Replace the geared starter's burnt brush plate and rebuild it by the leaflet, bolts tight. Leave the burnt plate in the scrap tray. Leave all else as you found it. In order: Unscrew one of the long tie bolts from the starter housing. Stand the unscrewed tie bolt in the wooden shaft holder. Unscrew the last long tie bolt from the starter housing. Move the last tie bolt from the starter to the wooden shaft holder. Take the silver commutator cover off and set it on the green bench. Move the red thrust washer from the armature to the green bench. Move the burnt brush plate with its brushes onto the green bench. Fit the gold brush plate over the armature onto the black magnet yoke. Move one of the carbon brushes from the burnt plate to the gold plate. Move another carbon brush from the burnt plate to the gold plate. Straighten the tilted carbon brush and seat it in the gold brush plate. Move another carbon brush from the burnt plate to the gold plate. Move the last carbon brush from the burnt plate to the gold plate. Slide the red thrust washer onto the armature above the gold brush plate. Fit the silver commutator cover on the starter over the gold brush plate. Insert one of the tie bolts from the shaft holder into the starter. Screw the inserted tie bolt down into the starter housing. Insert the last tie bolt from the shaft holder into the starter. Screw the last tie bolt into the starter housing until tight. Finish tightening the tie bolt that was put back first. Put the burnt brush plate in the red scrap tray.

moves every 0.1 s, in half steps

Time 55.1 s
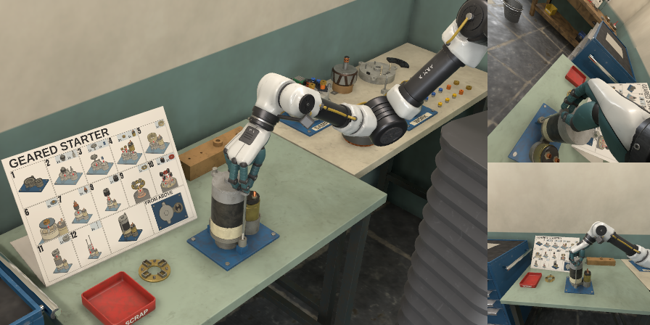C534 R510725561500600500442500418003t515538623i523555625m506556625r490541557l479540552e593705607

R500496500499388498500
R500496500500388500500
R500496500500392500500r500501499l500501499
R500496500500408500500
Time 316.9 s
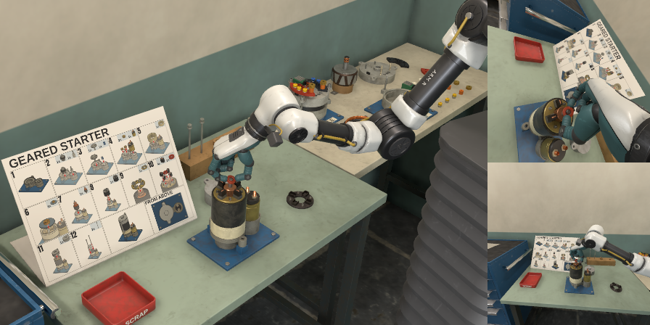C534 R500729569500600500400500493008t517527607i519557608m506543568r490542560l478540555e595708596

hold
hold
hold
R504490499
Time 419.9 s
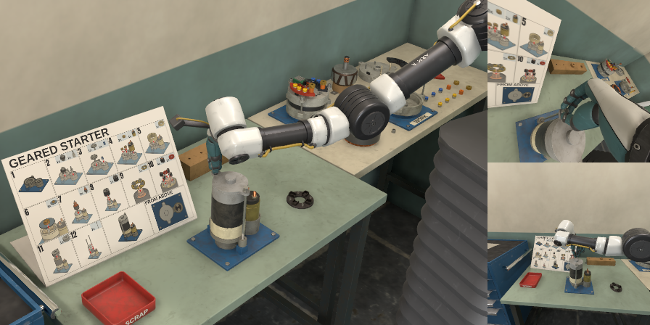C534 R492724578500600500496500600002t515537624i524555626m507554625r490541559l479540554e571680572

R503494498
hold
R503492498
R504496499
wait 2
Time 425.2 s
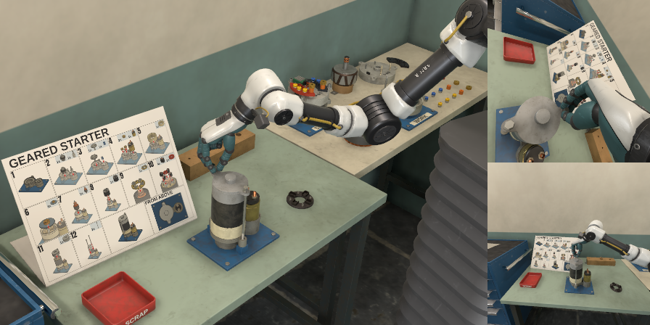C534 R492724578499600499400499500001t516540624i525555625m506555626r491539559l479540553e589704602

R502496496502612499500m499491496r499501498l500501498
R502496496502612499500
R501496497500612500500
R501496497500608500500
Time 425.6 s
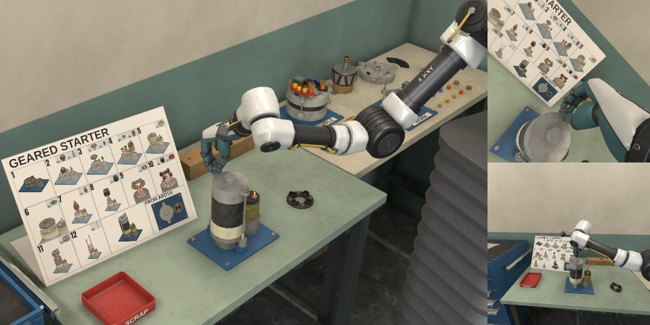C534 R492724578500600500429500571000t516539624i525555625m506554625r490540557l479541552e584698583

R501496497500604500500r500502499l500501499
R501496497500594500500
R502496499500576500500
R503494501500550500500
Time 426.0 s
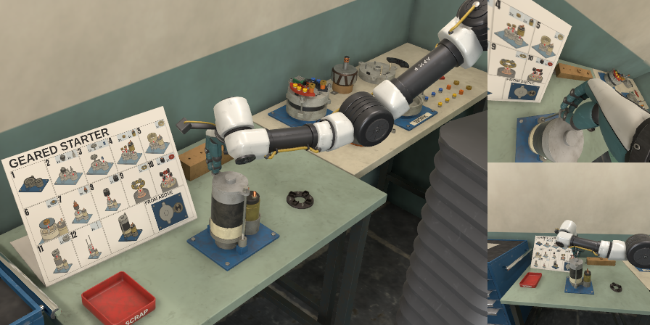C534 R492724578500600500486500599000t516539624i525555625m506554625r490542556l478542551e573683572

R503494501500524500500
hold
hold
hold
hold
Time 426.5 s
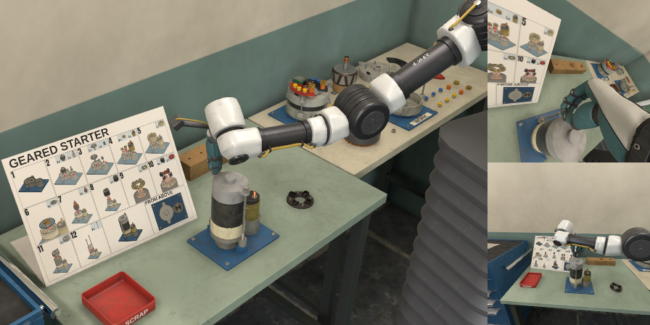C534 R492724578500600500497500600000t516539624i525555625m506554625r490542556l478542551e571679571

R503494501498498501500t500511496i498493497m500495497r500501500
R504496502498494501500t500503499i499498499m500498499r500501500
R504496502500488500500t500499500i500501500m500501500r500499500
R504494502500480500500t500497500i500504500m500504500r500499500
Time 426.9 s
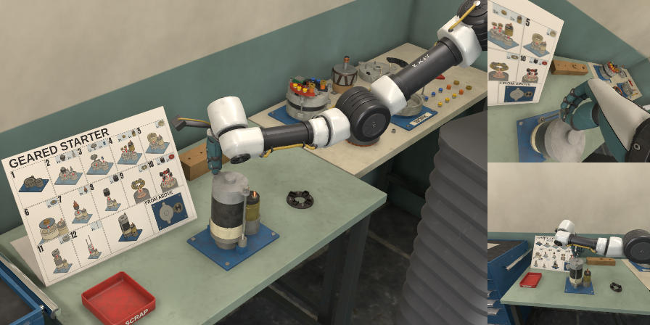C534 R492724578500600500491500600003t516537624i525556625m505555625r490542556l478542551e572681572

R504496502500470500500t500495500i500505500m500507500
R504496502500458500500t499494500i500506500m500508500r500499502l500499501
R503498501500434500500t499495500i499504500m500505500r500499506l500498505
R503498498500410500500t499498500m501502500r500499505l500499504
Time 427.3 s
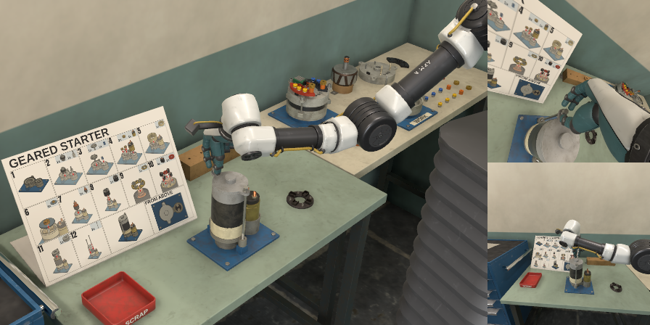C534 R491724578500600500455500589016t515531624i524562625m506563625r490540560l478540553e578690576

R504498499501396502500l501499506
R504496499501390502500t500501500r500500505
R504496502500388500500l501499504
R503496501500388500500l500500502
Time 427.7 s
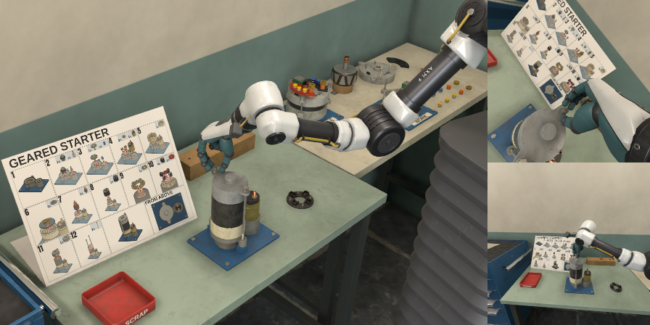C534 R492724579500600500406500533016t515532624i524562625m507562625r490540565l479539559e587702590

R503496501498388501500
R502496499498388501500
R502496499500388500500
R502496499500388500500
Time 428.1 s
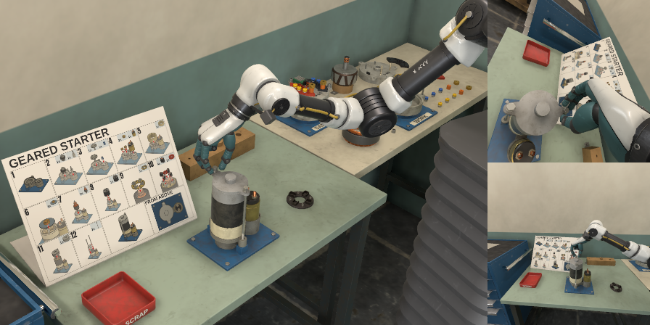C534 R492724579500600501410500456015t515532624i524562625m507562625r490540566l479539559e587701610

R502496499497392499500
R501496502497396499500
R500494500499400498500
R500494500499402498500
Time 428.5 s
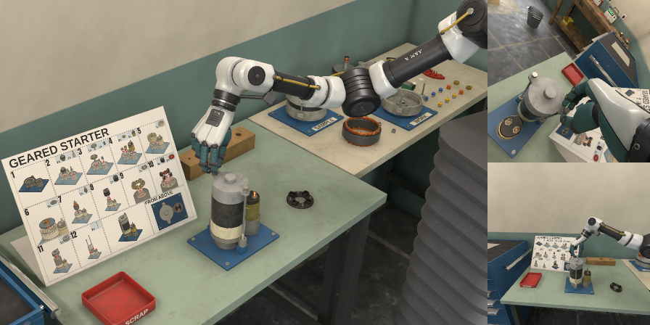C534 R492724579500600501462501408015t515532624i524562625m507562625r490540566l479539559e577691616

R501494497499406498500
R502496499500418500500
R503494498498440501500
R504494499500470500500
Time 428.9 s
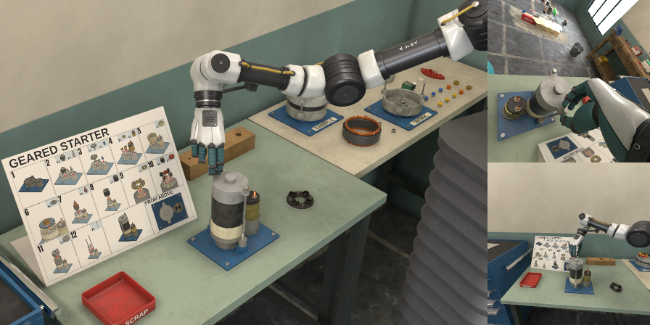C534 R491724579500600499511499401015t515532624i524562625m507562625r490540566l479539559e565678605

hold
R506496501501500502500
hold
hold
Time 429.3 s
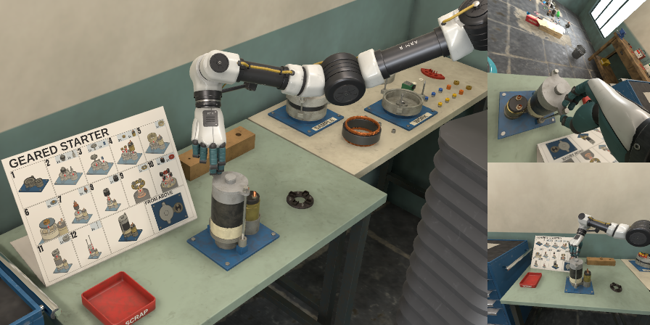C534 R491724579500600500512500401015t515532624i524562625m507562625r490540566l479539559e564677604

Rt500505500i500496500m500495500
R503496501502502499500
R503494501502504499500t500505500i500496500m500495500
R504494499500506500500t500505500i500496500m500495500
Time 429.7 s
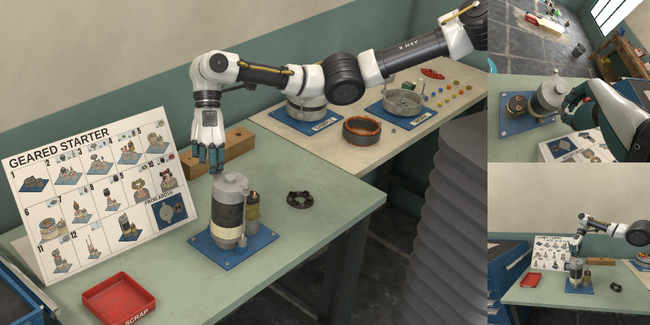C534 R491724579500600501510501401007t515536625i524559625m507557625r490540566l479539559e564677604

R504494499500512500500t500505500i500495500m500495500
R506496501500518500500t500500499i500501500m500494500
R506496501500528500500t501507498i499498499m499497498
R506498501500542500500t502513495i498495498m499495496r500500497l500500498
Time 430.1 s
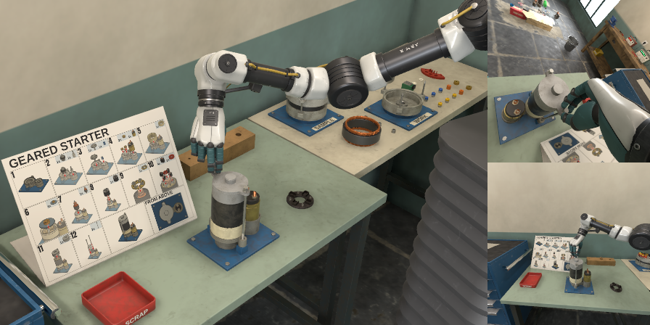C534 R491724579500600501495501400004t515537625i524558625m506555626r490540565l479539559e567681608

R504498502500564500500t502519493i498491497m499493495
R506496501500586500500t502514494i498493497l501500497
R506496498499598503500t502514495i498491497r500500497
R506496498499602503500t501511496i498492497l501501498
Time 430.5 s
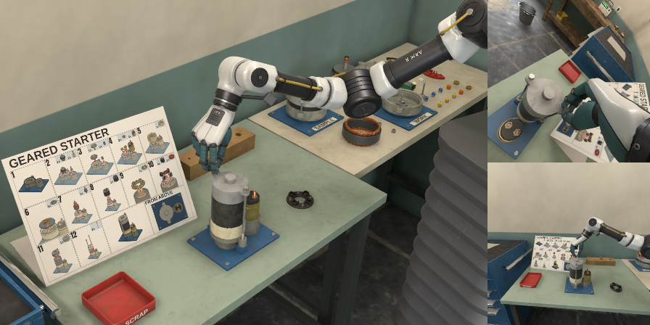C534 R492724579500600501439500421002t515540624i524558625m506555625r491540562l479539556e578692617

R505496497500606500500t501513496i498491497m500492496r500500497l500500498
R504496495500608500500t501514495i498490497m500491496r500500497l500500498
R504496495500612500500l500500498
R504496495500616500500r499501497l500501498
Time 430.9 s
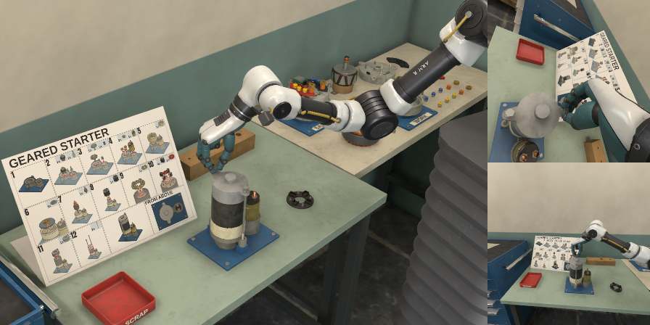C534 R492724579500600500401500484001t515540624i524557626m506555626r491540559l479540553e587702608

R502496496500616500500t502515494i498491496l500501498
R502496496502616499500
R502496496502612499500
R501496497502612499500r500501499l500501499
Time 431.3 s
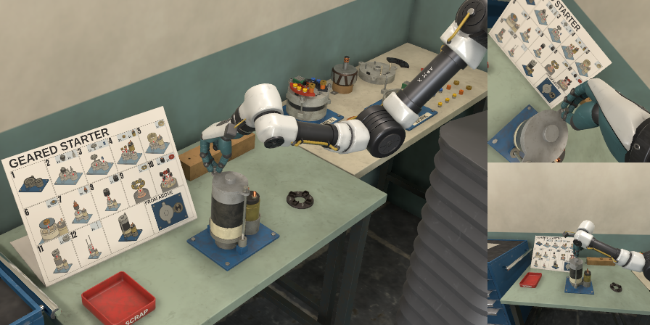C534 R492724578500600500420500560001t515539624i524556625m506555625r490541557l478541552e587701588

R501496497502610499500
R501494497500608500500
R501494497500598500500
R501494497500580500500
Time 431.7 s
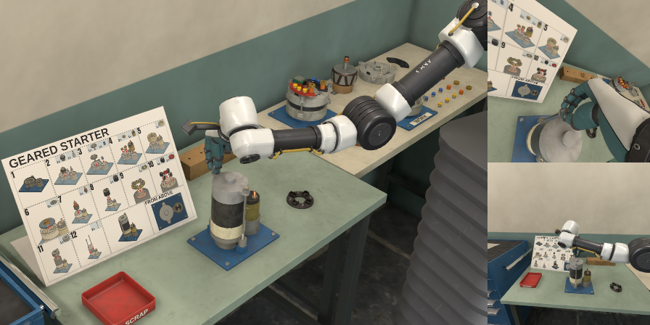C534 R492725578499600500478500598001t515539624i524556625m506554625r490542556l478542551e577688575

R502494499501556497500
R502494499499528498500
hold
hold
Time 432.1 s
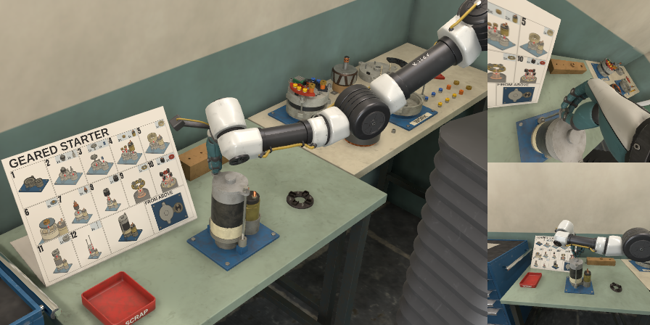C534 R492725578500600500497500600001t515539624i524556625m506555625r490542556l478542551e571680571

R503494501500498500500t501512496i498494498m499494497r500501500
R501494502499494498500t500504499i499498499m500498499
R501494502499486498500t500499500i500501500m500501500r500499500
R503494501500478500500t500497500i500503500m501504500r500499500
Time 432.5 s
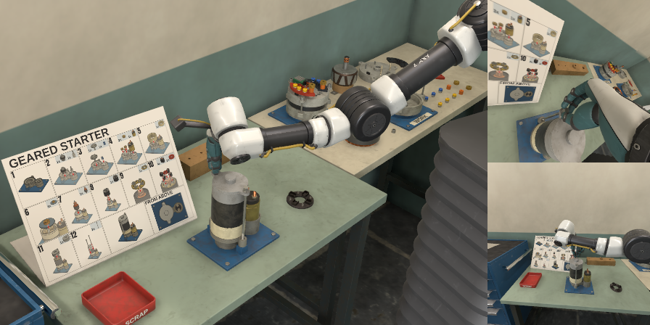C534 R492724578500600500490500600004t515537624i524558625m506555626r490542556l478542551e572681572

R503494501500470500500t500495500i500505500m500506500
R503496501500458500500t500495500i500506500m500507500r500500503l501498502
R504498502499434498500i500502500m500506500r500499503l501497503
R506498501500412500500m500502500r500499507l500498505
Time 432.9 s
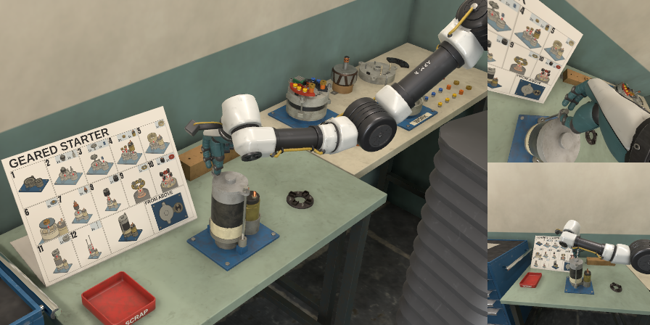C534 R491724578500600500455500589016t515532624i524562625m506563626r490541559l479539553e578690576

R506498501500398500500l500499504
R506496501500392500500
R503496501500388500500m500499500r500500502l501500502
R503496501500386500500r500500502
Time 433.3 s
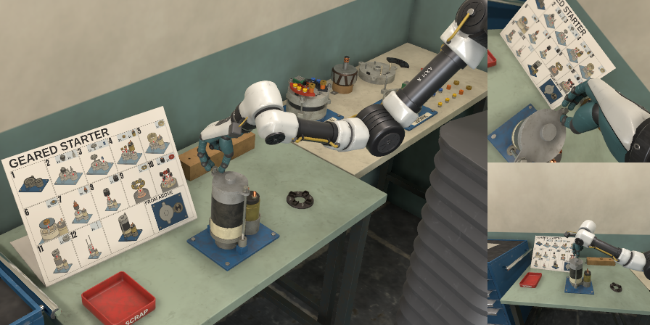C534 R492724578501600500406500534015t515532624i524561625m506562625r490540564l479539557e587702590

R503496501500388500500r500500502l501500502
R502496499498390501500r500500502l500500502
R502496499498388501500
R503496501499388498500
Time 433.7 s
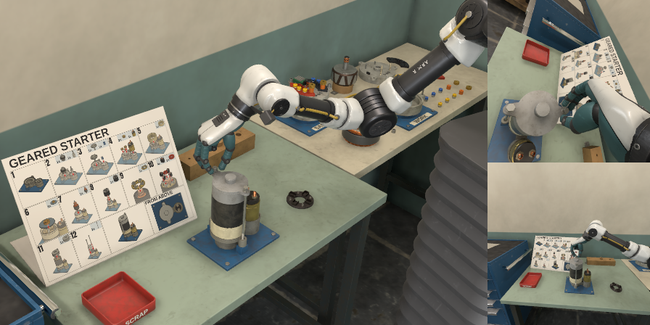C534 R492724579500600501410500457015t515532624i524561625m506562625r490540566l479539559e587701609

R503496501499394498500
R500496500497398499500
R500496500497398499500
R500494500499396498500
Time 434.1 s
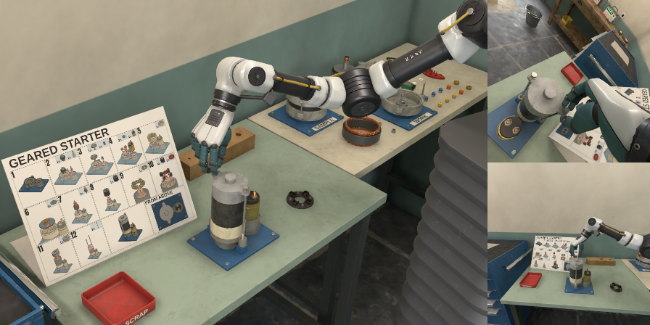C534 R492725579500600501461501408015t515532624i524561625m506562625r490540566l479539560e577692616

R501494497499404498500
R501494497499418498500
R503494498500442500500
R506494498500472500500
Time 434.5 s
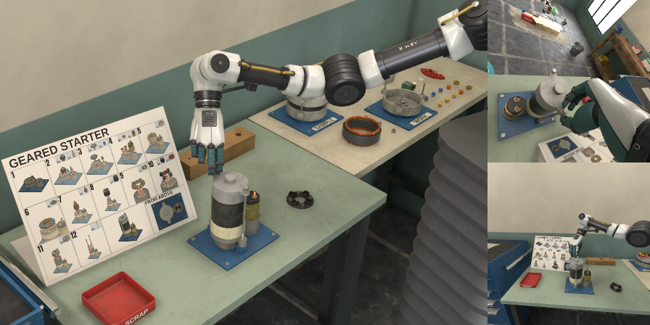C534 R491724578500600500510500401015t515532624i524561625m506562625r490540566l479539560e565678605

hold
hold
hold
hold
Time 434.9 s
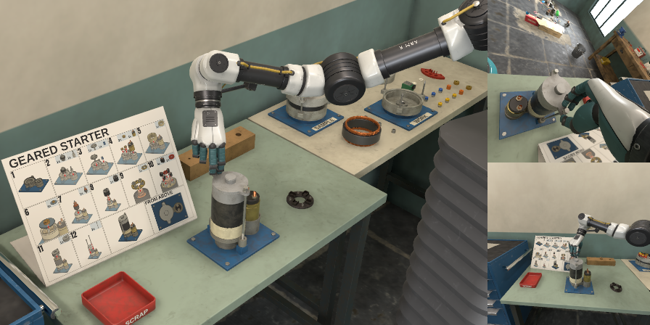C534 R491724579500600500511500401015t515532624i524561625m506562625r490540566l479539560e564677604

Rt500501500m500499500
R503494498t500505500i500496500m500495500
R503494498499502503500
R504494499499504503500t500505500i500496500m500495500
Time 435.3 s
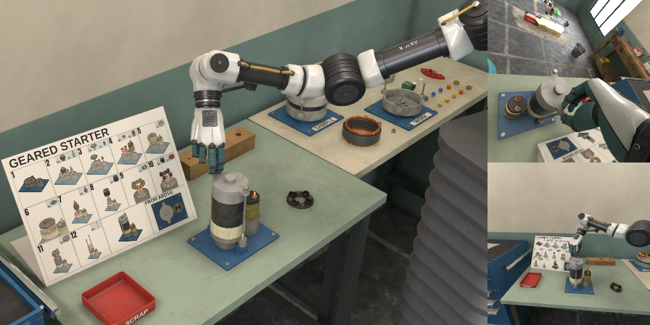C534 R491724578500600500510500400008t515535625i524558625m506557626r490540566l479539560e565677604

R504496502498506501500t500501500i500496500m500494500
R503496501500512500500i500496500
R504496499500520500500t501502499i499500500m500499499
R506498501500530500500t501508498i498497499m500497498r500500499l500500499
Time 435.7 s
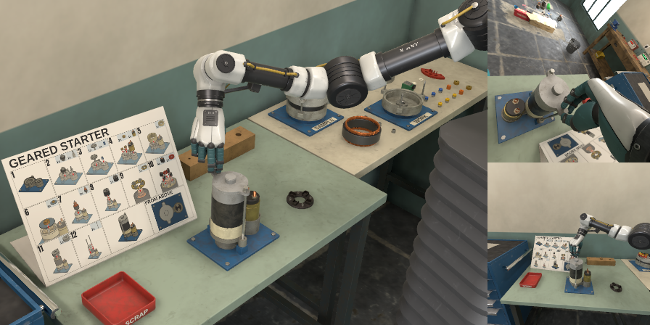C534 R491724579500600500499500400005t515536624i524557626m506555626r490540566l479539559e567680607

R504498502500540500500t502515495i498495497m500495496r500500497l501500497
R506496501500562500500t502518494i498492497m499492496
R506496501500584500500t502516494m499491495r500500497
R506496498498598501500i498491497r500500497l501501497
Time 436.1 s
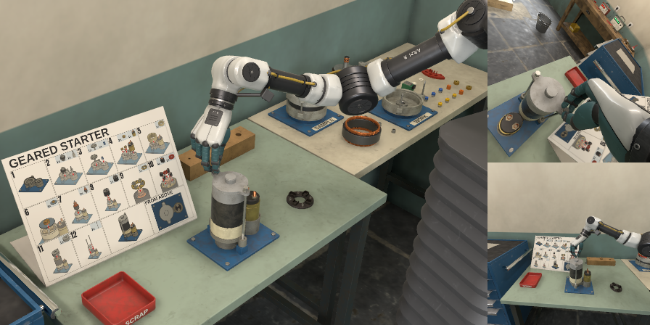C534 R492724579500600500454500411002t514540624i524558625m506555625r490540563l479539557e576690615

R505496497498604501500
R505496497500606500500t502514495i498490496r500500497
R504496495500610500500r500500497l500500498
R504494495500612500500
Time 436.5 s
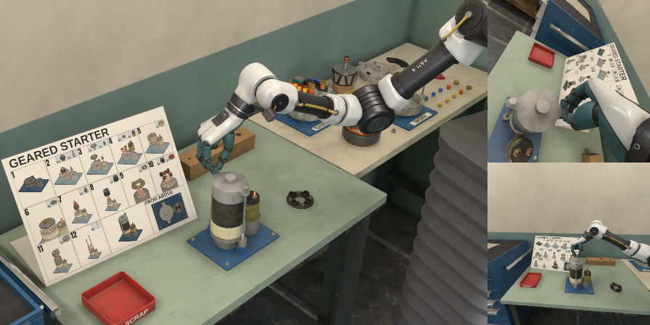C534 R492725579500600500406500467002t514539624i524557625m506555625r491540559l479540553e586700612

R504494495500614500500i498491497r500501497l500500498
R502494496500612500500
R501494494500614500500
R501494494500612500500r499501499l500501499
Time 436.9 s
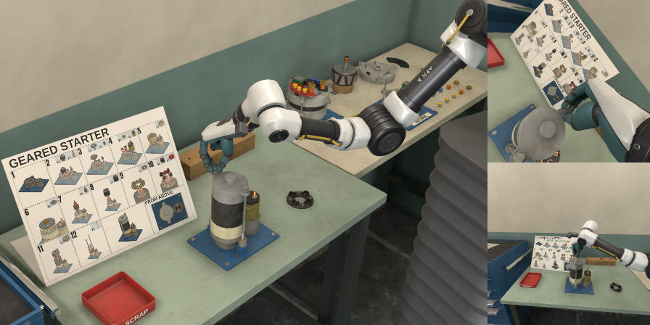C534 R492725578499600500410499544002t514539624i524557625m506555625r491541557l479540552e588703592

R501494494501614497500
R499494496501612497500
R499494496501608497500r500501499l500501499
R499494496500596500500
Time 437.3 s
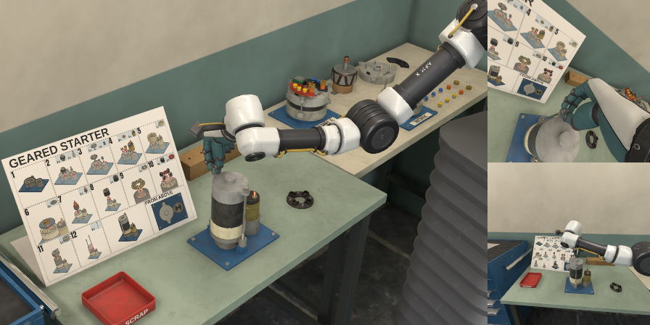C534 R492725578499600500465500594002t514539624i524556625m506555625r490542556l478541551e579692577

R501494497500580500500
R501492497500556500500
hold
R503492498499508498500
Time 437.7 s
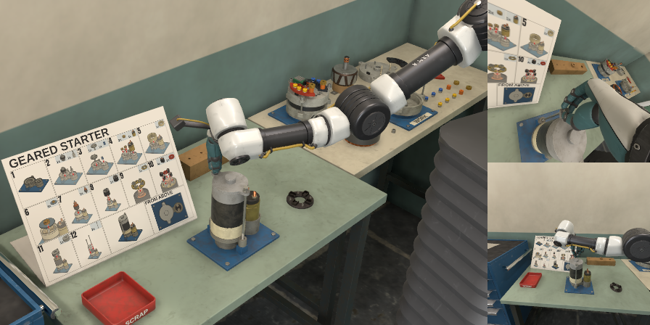C534 R491725578499600501496499600002t514539624i524556625m506555625r490542556l478542551e572680571

hold
hold
R502494499500498500500t502509497i499495498m500495498r500501500
R502494499500494500500t501503499i500498499m500498499r500501500
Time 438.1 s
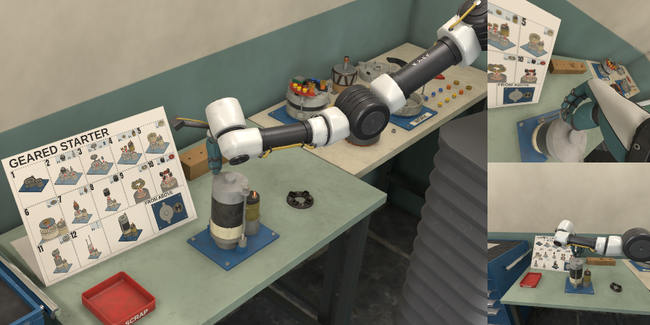C534 R491725578499600500496500600002t514539624i524557625m506555625r490543556l478542551e571680571

R502494499500486500500t500499500i500501500m500501500r500499500
R503494501499478498500t500497500i500503500m500503500r500499500
R503496501499470498500t500495500i500505500m500505500
R503496501500458500500i500504500
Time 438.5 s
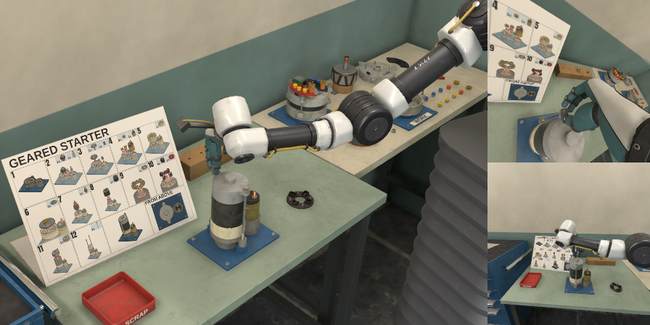C534 R491724578499600500480500598010t514535624i524561625m506559626r490542556l478542550e574684573

R504498499500434500500i500501500m500503500
R506498501500410500500
R506498501502396499500m500502500r500500501l500499501
R506496501501388502500t501499500i499500500r500498503l500499503
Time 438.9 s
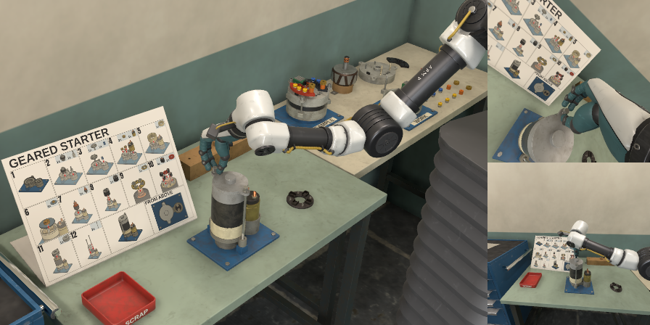C534 R492725578500600500425500566013t514533624i524561625m506562626r490542557l478541551e583698582

R503494501501388502500i500501500r500499506l500498506
R503496501500386500500r500499504
R503496501500386500500r500500503l500499503
R503496501500386500500t500499500r500500502l501500502
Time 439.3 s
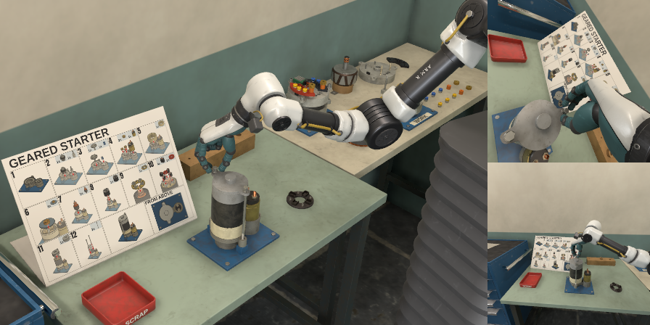C534 R492724578500600501400500493015t515533624i524562625m506562626r490540562l478539556e588703600

R502496499500386500500
R502496499499388498500r500500502l501500502
R500496500499390498500r500500502l500500502
R500496500497394499500r500500502
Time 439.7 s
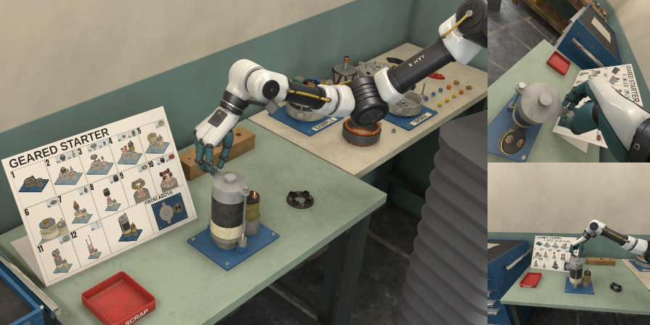C534 R492725579500600501434501425016t514532624i524562625m506562626r490540564l479539559e582697615

R500496500497398499500r500500502
R500494500499400498500
R502494499500408500500
R503494498500420500500
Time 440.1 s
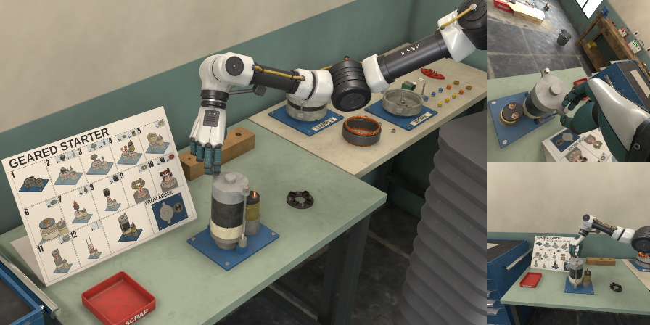C534 R491725579499600500494500400016t514532624i524562625m506562626r490540566l478539559e570684610

R505494497500444500500
R505492497500470500500
R506496501
hold
